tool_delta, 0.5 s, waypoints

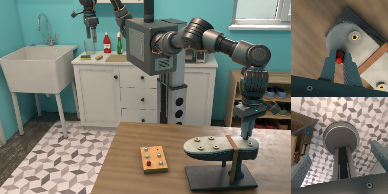R -310 327 1517, 0 100 0, -44 0 90, 110. L 364 539 837, 0 100 0, -89 0 -46, 15. Camera 726, -1 42 91, 100 1 0

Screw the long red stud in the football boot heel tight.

R500500500500500500500 L500500501500499523510
